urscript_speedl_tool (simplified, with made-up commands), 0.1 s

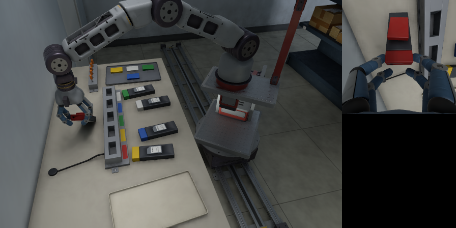R -353 625 676, 0 100 0, 100 0 8, 53, tips 19 -34 147, 18 35 147, -18 23 145, -18 -23 145. Base. Camera 744, 0 66 75, 100 0 0

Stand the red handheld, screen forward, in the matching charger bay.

speedl(in_tool([0.001, 0.001, -0.067, 0.00, 0.00, 0.00]), a=5)
rq_move(178)
set_thumb([0.000, 0.040, -0.010])
set_index([0.000, -0.059, -0.010])
set_middle([0.000, -0.058, -0.016])
set_ring([0.000, 0.058, -0.017])
set_base([0.000, 0.000, 0.00])
